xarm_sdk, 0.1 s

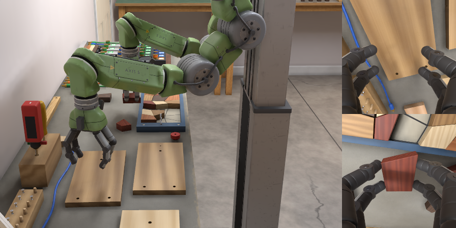R 327 -183 77, 1 0 -100, -16 99 -1, 48, tips 19 -32 146, 18 32 146, -18 29 146, -18 -30 146. L 396 317 90, 0 0 -100, -96 29 0, 65, tips 19 40 146, 18 -41 147, -18 -41 147, -18 41 147. Base. Camera 189 1386 679, 0 -92 -40, -100 1 0
right.set_servo_cartesian([327.4, -183.1, 77.5, -179.7, 0.6, -170.6])
right.set_gripper_position(321)
right.move_thumb(18.7, -31.7, 146.4)
right.move_index(18.4, 31.9, 146.4)
right.move_middle(-18.4, 29.0, 146.0)
right.move_ring(-18.4, -29.6, 145.9)
left.set_servo_cartesian([395.5, 317.4, 90.0, -179.9, 0.1, -106.9])
left.set_gripper_position(436)
left.move_thumb(18.9, 40.2, 146.3)
left.move_index(18.4, -40.5, 146.9)
left.move_middle(-18.4, -40.7, 147.0)
left.move_ring(-18.4, 40.7, 146.7)
base.move(0.0, 0.0, 0.0)

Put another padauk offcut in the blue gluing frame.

right.set_servo_cartesian([288.3, -180.1, 76.0, -179.8, 0.1, -190.8])
right.set_gripper_position(222)
right.move_thumb(18.7, -25.6, 145.0)
right.move_index(18.4, 23.3, 144.7)
right.move_middle(-18.4, 22.5, 144.5)
right.move_ring(-18.4, -23.9, 144.6)
left.set_servo_cartesian([395.9, 317.6, 89.8, -179.9, 0.1, -106.9])
left.set_gripper_position(435)
left.move_thumb(18.9, 40.4, 146.3)
left.move_middle(-18.4, -40.3, 147.0)
left.move_ring(-18.4, 40.3, 146.7)
base.move(0.0, -0.2, 0.0)
